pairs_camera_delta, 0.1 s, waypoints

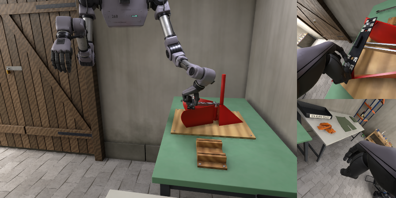R -364 -137 905, 2 96 29, 15 29 -95, 27, tips 15 26 125, 22 68 126, 5 68 125, -13 68 121, -33 69 109. L 249 40 1181, 3 96 29, 68 19 -71, 6, tips 15 -31 108, 22 -59 110, 5 -45 63, -12 -43 55, -28 -40 51. Base. Camera 516, -3 -96 -29

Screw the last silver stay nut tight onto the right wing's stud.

R: position x=-1 y=-1 z=+1 rotation rx=+0.0 ry=+0.7 rz=+0.1 grip=+1 thumb thumb_x=+0 thumb_y=+1 thumb_z=+0 index index_x=+0 index_y=+1 index_z=+0 middle middle_x=+0 middle_y=-1 middle_z=+0 ring ring_x=+0 ring_y=+0 ring_z=+0 little little_x=+0 little_y=+0 little_z=+0 | L: position x=+1 y=+0 z=+1 rotation rx=-0.2 ry=-6.9 rz=-2.1 grip=-1 index index_x=+0 index_y=+0 index_z=+0 middle middle_x=+0 middle_y=+0 middle_z=+0 ring ring_x=+0 ring_y=+0 ring_z=+0 little little_x=+0 little_y=+0 little_z=+0 | base forward=+0 left=+0 turn_left=+0.0
